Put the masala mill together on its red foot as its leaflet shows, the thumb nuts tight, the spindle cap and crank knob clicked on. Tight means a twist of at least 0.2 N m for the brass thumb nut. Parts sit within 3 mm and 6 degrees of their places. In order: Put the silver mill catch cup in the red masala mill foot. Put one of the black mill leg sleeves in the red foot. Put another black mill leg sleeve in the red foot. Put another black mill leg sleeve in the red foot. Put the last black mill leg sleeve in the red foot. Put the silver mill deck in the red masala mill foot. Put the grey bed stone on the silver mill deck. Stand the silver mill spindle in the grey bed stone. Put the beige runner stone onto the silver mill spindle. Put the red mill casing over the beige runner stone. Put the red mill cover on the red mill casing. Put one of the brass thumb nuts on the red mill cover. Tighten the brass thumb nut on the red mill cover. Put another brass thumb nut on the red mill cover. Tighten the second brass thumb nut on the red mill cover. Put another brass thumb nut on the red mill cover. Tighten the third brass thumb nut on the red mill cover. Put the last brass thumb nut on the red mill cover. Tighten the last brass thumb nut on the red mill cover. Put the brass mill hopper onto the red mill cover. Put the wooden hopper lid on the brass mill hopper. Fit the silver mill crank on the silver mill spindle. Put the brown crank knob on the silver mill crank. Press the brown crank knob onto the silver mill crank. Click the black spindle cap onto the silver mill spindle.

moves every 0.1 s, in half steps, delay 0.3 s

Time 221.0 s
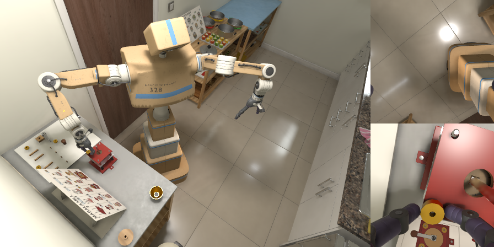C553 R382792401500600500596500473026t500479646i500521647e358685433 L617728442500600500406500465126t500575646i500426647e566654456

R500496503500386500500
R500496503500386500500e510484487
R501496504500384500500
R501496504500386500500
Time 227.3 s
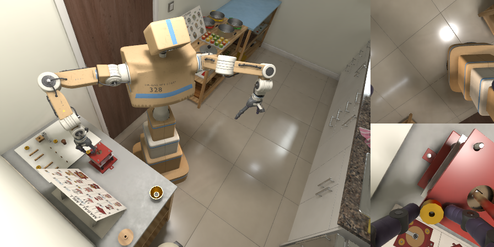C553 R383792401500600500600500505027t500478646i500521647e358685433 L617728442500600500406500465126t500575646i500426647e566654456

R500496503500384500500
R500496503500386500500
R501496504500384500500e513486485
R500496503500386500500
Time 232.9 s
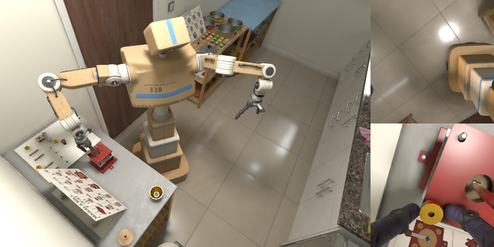C553 R383793401500600501599500483027t500478646i500522647e358686433 L617728442500600500406500465126t500575646i500426647e566654456

R500496503500384500500
R501496504500384500500
R501496504499384499500
R500496506500386500500
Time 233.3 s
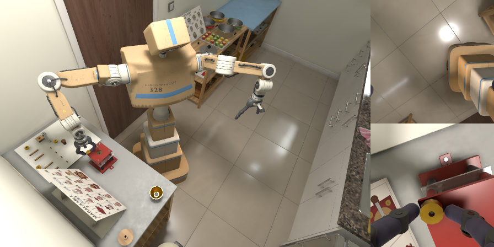C553 R382793401500600500576500565027t500478646i500522647e359683432 L617728442500600500406500465126t500575646i500426647e566654456

R500496503499382501500e514482483
R500496503497382500500
R500496503500382500500
R500496503500386500500
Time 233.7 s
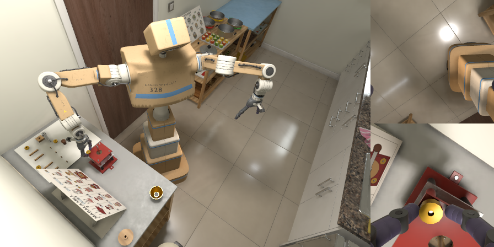C553 R383793402500600500498500600027t500478646i500522647e361680430 L617728442500600500406500465126t500575646i500426647e566654456

R500496503500384500500
R501496504500392500500
R503496503500434500500
R500496503499476499500
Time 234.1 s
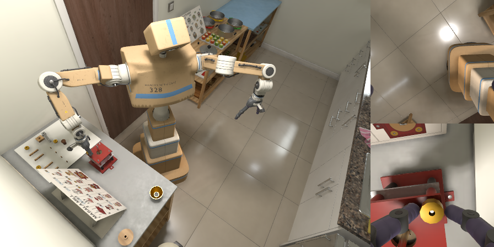C553 R382793402500600500421500561027t500478646i500522647e364676427 L617728442500600500406500465126t500575646i500426647e566654456

R500496503
hold
hold
hold
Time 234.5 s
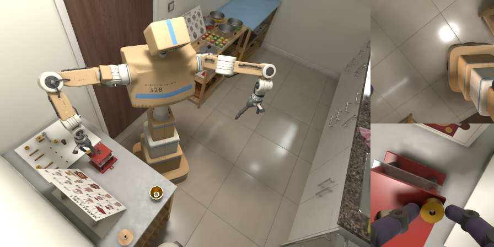C553 R383793402500600500403500525027t500478646i500522647e366674425 L617728442500600500406500465126t500575646i500426647e566654456

R501496504500506500500t500505500i500494500
R501496504500518500500
R500496503500556500500t500505500i500494500e499506501
R500496503500596500500t500502499i500496498
R500496503500612500500t500506498i500490496
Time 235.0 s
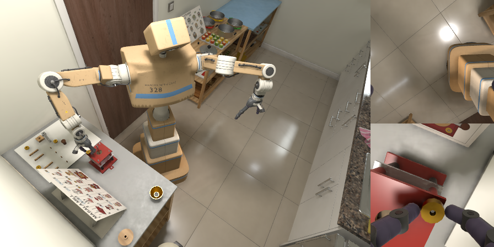C553 R383793402501600500404501527025t500479646i500521647e365674425 L617728442500600500406500465126t500575646i500426647e566654456

R500498503500616500500t500511496i500484494
R500496503501614501500t500512495i500483493
R500496503501614501500t500512495i500483493
R500496503500616500500e491514508
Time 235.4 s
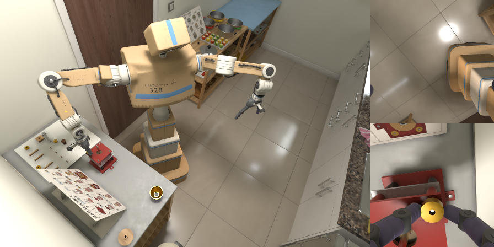C553 R383793401501600500437501578021t500481646i500518647e363677428 L617728442500600500406500465126t500575646i500426647e566654456

R500496506499618501500
R500496506501616501500
R500496506500614500500
R500496506500618500500
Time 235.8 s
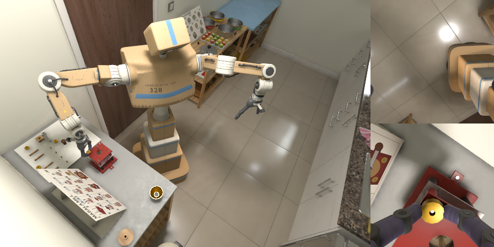C553 R383793401501600500519500598019t500482646i500518647e361680430 L617728442500600500406500465126t500575646i500426647e566654456

R500494506500616500500
R500496506500618500500
R500496506500616500500
R500494506500614500500
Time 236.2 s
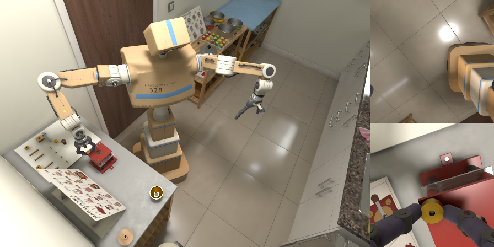C553 R383793401500600500588500548019t500482646i500517647e359684432 L617728442500600500406500465126t500575646i500426647e566654456

R501494504500618500500
R501496504500616500500
R501496504500616500500
R501494504500616500500
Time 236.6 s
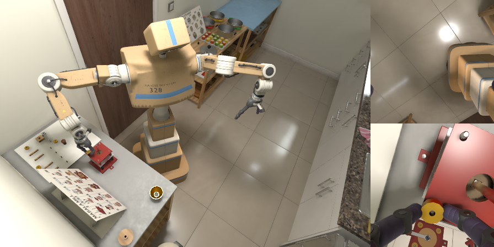C553 R382793401500600500593500463019t500482646i500518647e358686434 L617728442500600500406500465126t500575646i500426647e566654456

R501494504500616500500
R501496504499616499500
R501494504499606499500
R501494504500568500500
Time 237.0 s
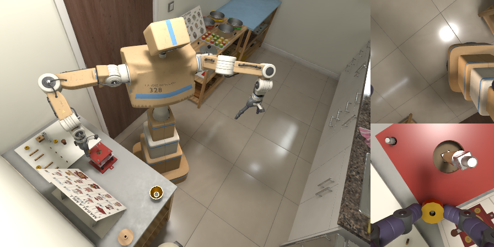C553 R382793401499600500530501405019t500482646i500518647e357689435 L617728442500600500406500465126t500575646i500426647e566654456

hold
R503494503500504500500
hold
hold
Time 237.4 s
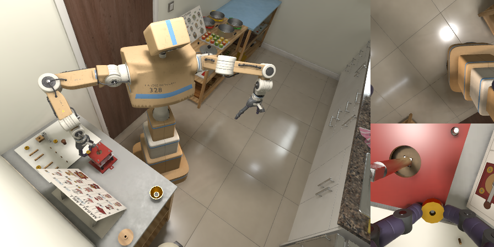C553 R382793401500600501459501409019t500482646i500518647e357689435 L617728442500600500406500465126t500575646i500426647e566654456

R501494504500494500500t500509497i500487496
R501494504500480500500t500503499i500495499
R500494503500442500500t500499500i500501500e503492494
R501496501499404499500t500497500i500503500
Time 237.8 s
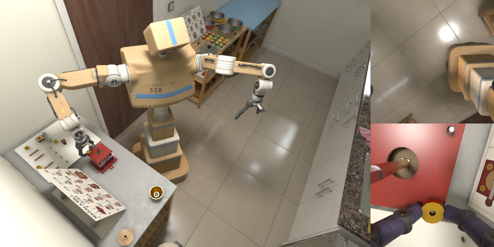C553 R382793401500600501457501410019t500482646i500518647e357689435 L617728442500600500406500465126t500575646i500426647e566654456

R500496503499388499500t500497500
R500496503499384501500
R499496504499384501500
R499498504500384500500
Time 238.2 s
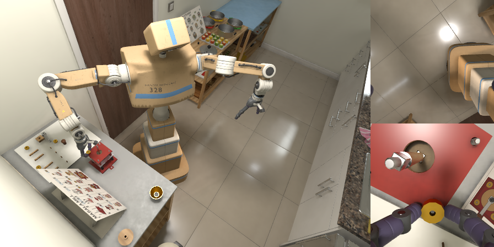C553 R383793401500600501498501400023t500480646i500520647e357687434 L617728442500600500406500465126t500575646i500426647e566654456

R501496504500384500500
R501496504500384500500
R500496503500384500500
R500496503500384500500
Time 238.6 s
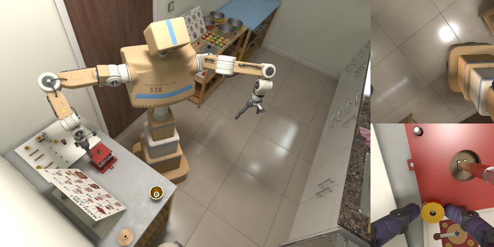C553 R382793401500600500576500435026t500478646i500521647e358686434 L617728442500600500406500465126t500575646i500426647e566654456

R500496503500386500500
R500496506500382500500
R501496504499382501500e509484489
R501496504500384500500
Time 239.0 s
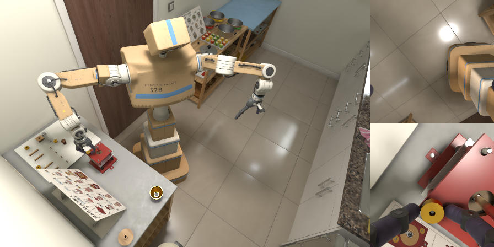C553 R382793401500600500599500516026t500478646i500521647e358685433 L617728442500600500406500465126t500575646i500426647e566654456

R500496503500384500500
R500496503499384499500
R501496504499382499500
R501496504500386500500e514482483
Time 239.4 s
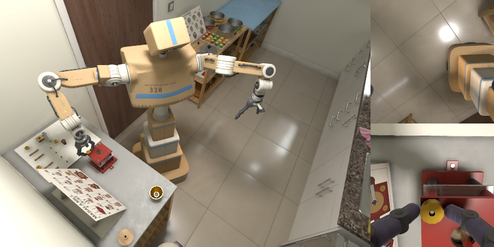C553 R382793401500600500550500587026t500478646i500521647e360682431 L617728442500600500406500465126t500575646i500426647e566654456

R500496503500384500500
R500496503500384500500
R500496503499386499500
R501496504499392499500
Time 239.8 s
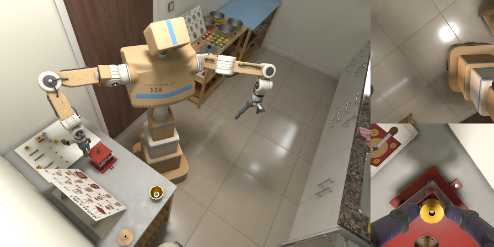C553 R382793401500600500465500594027t500478646i500521647e362678428 L617728442500600500406500465126t500575646i500426647e566654456

R501496504500432500500
R500496503499478501500
hold
hold
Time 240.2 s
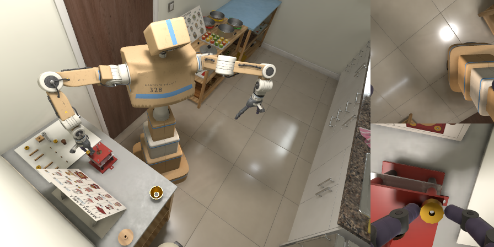C553 R382793401501600500406500534027t500478646i500521647e365675425 L617728442500600500406500465126t500575646i500426647e566654456

R500496503500506500500t500505500i500494500
R500496503500518500500
R501496501500548500500t500502500i500494499
R500496503500576500500t500506498i500491497
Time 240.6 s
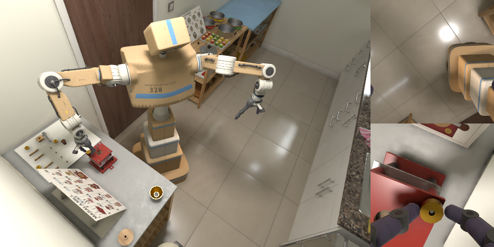C553 R382793401500600500403500525027t500478646i500521647e366674425 L617728442500600500406500465126t500575646i500426647e566654456

R500496503500586500500t500517493i500474488e493510507
R501496504500590500500t500528486i500461477
R501496504500592500500t500531483i500458472
R500496503500590500500
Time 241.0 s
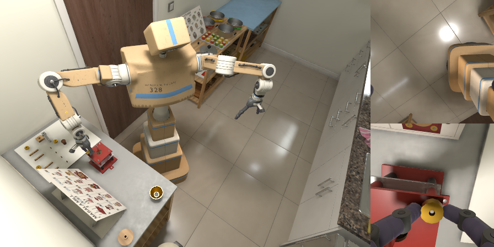C553 R382793401500600500417500556021t500481647i500518647e364676427 L617728442500600500406500465126t500575646i500426647e566654456

R500496503499590501500i500458473
R501494504499592501500
R500494503500592500500
R500496503500592500500
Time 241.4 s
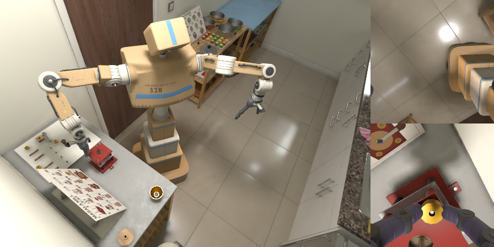C553 R382793401501600500471500596017t500483646i500516646e362679429 L617728442500600500406500465126t500575646i500426647e566654456

R500494503500592500500e496510504
R501494504500592500500
R500496503500590500500
R500494503500590500500
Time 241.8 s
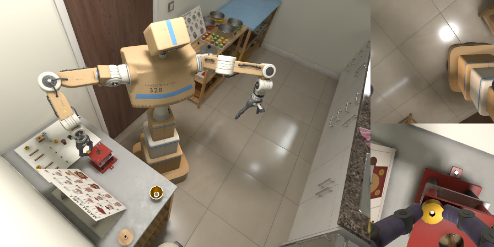C553 R382793401500600500539500592017t500483645i500517646e360682431 L617728442500600500406500465126t500575646i500426647e566654456

R500494503500592500500
R500494503500590500500
R500494503499592501500
R501494504499590501500
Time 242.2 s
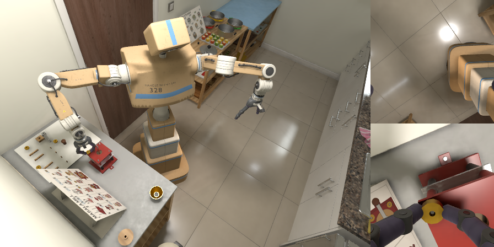C553 R382793401500600500589500545017t500483645i500517646e359684432 L617728442500600500406500465126t500575646i500426647e566654456

R500494503500590500500
R500494503500590500500
R500494503500590500500
R500494503500592500500
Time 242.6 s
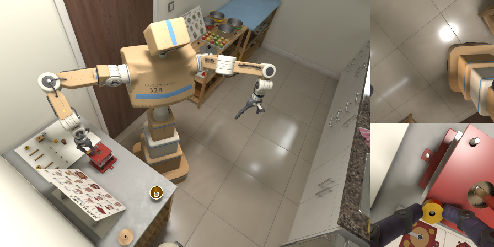C553 R382793401500600500598500478017t500483645i500516646e358686434 L617728442500600500406500465126t500575646i500426647e566654456

R501494504500594500500
R501494504500592500500
R500494503500592500500
R500494503500586500500
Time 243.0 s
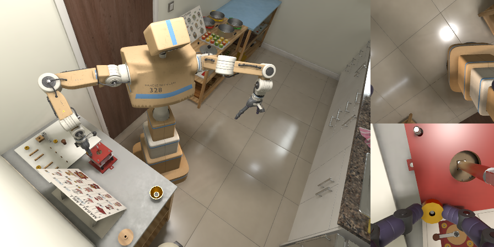C553 R382793401500600500562500422017t500483645i500516646e357688434 L617728442500600500406500465126t500575646i500426647e566654456

R501494504500568500500
R501494504500544500500
R500496503500478500500
hold
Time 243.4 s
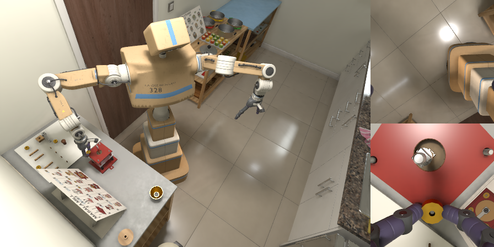C553 R382793401500600500499500400018t500483645i500517646e357689435 L617728442500600500406500465126t500575646i500426647e566654456

hold
hold
hold
R501496504500532500500
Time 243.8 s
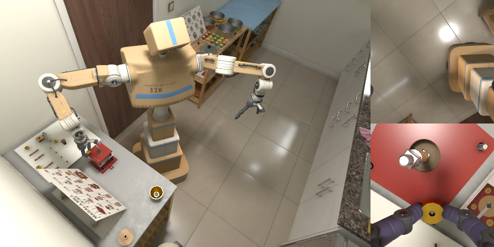C553 R382793401500600500499500400017t500483645i500516646e357689435 L617728442500600500406500465126t500575646i500426647e566654456

R501496504500558500500
R500496503500540500500
R500496503500516500500
hold
hold
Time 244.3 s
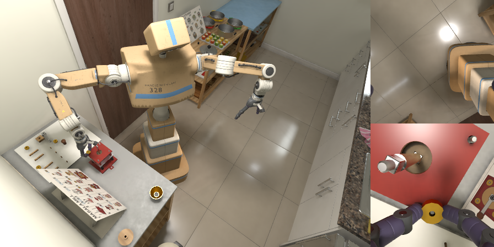C553 R382793401500600500477500403018t500483645i500517646e357689435 L617728442500600500406500465126t500575646i500426647e566654456

Rt500516493i500476489
Rt500501500i500499500
Rt500498500i500502500
R501496504t500496500i500504500
Ri500503500
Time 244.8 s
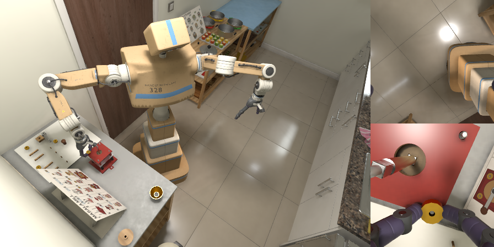C553 R382793401500600500472500404019t500482646i500517647e357689435 L617728442500600500406500465126t500575646i500426647e566654456

hold
Ri500503500
Ri500502500
Rt500499500
hold
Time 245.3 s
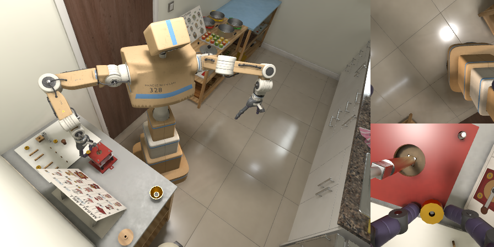C553 R383793401500600500471501404028t500477646i500522647e357689435 L617728442500600500406500465126t500575646i500426647e566654456

hold
R499476504500498500500t500496500i500504499
R494458506500494500500
R486462511499492501500i500503500
R474478517500490500500
R456498523500488500500
R439514532500484500500
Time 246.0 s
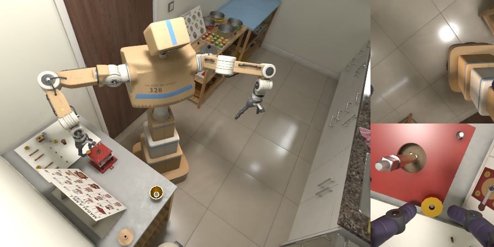C553 R382789401500600500473501404035t500474646i500525646e357684435 L617728442500600500406500465126t500575646i500426647e566654456

R427524537499480499500
R417528541499476499500
R415530544500474500500
R413532543499472501500
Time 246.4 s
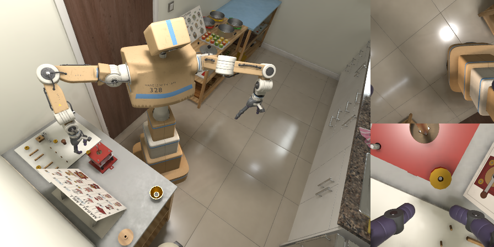C553 R373788406500600501482501402037t500473646i500527647e358675438 L617728442500600500406500465126t500575646i500426647e566654456

R416532543499472501500
R415530544499472501500
R416530543499474501500
R416532543499474501500
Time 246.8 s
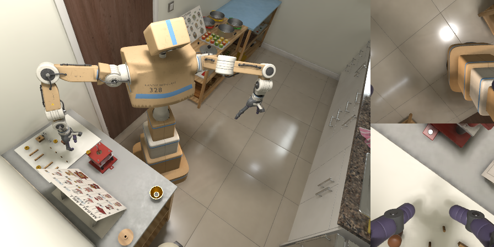C553 R354796414501600500501500400037t500473646i500527647e357675440 L617728442500600500406500465126t500575646i500426647e566654456

R417530541499476501500
R416530543499476501500
R420530541499478501500
R426528539499480501500
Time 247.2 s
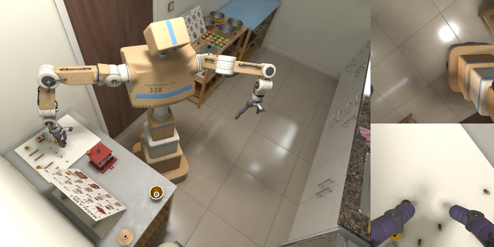C553 R335803423501600500522500402037t500473646i500527647e356682440 L617728442500600500406500465126t500575646i500426647e566654456

R439522532499486501500
R456516523500490503500
R477506514
R494500506
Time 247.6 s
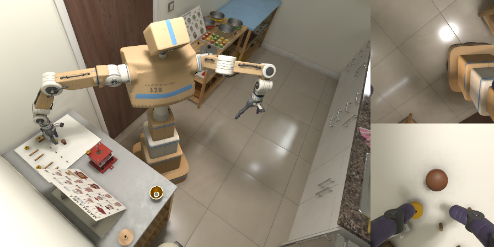C553 R317811432501600500538500408037t500473646i500527647e354695441 L617728442500600500406500465126t500575646i500426647e566654456

hold
hold
R500512503
R500530503
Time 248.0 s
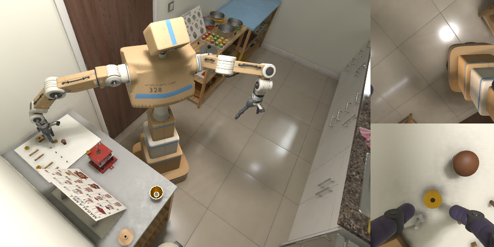C553 R311813435500600500543500409037t500473646i500527647e354702443 L617728442500600500406500465126t500575646i500426647e566654456

R501536501
R501534501
R503520503
hold
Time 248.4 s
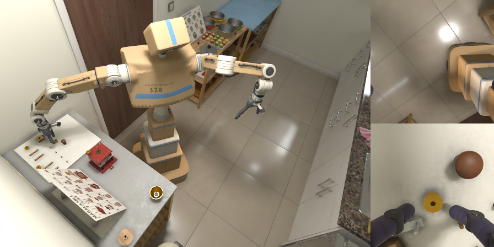C553 R311817435500600500542500409037t500473646i500527647e354707444 L617728442500600500406500465126t500575646i500426647e566654456

hold
hold
hold
hold
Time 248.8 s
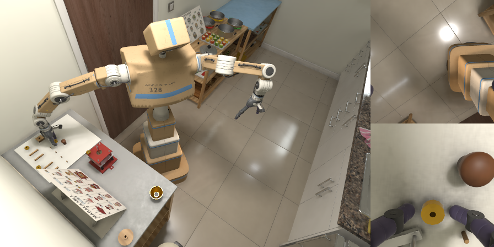C553 R311822435500600500542500409037t500473646i500527647e355712445 L617728442500600500406500465126t500575646i500426647e566654456

R500498500
hold
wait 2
Rt500504500i500495500
hold
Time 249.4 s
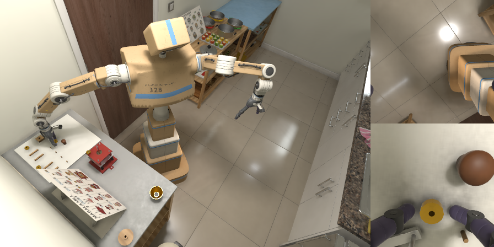C553 R311822434500600500542500409037t500473646i500527647e355713445 L617728442500600500406500465126t500575646i500426647e566654456

Rt500504500i500495500
Rt500504500i500495500
Rt500504500i500495500
Rt500504500i500495500
Rt500504500i500495500
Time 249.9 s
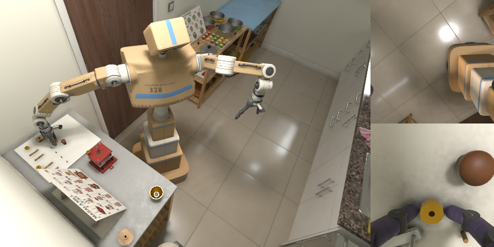C553 R311822434500600500542500409028t500477646i500522647e355713445 L617728442500600500406500465126t500575646i500426647e566654456

Rt500502499i500495498
Rt500507497i500489495
Rt500511495i500483492
Rt500512496
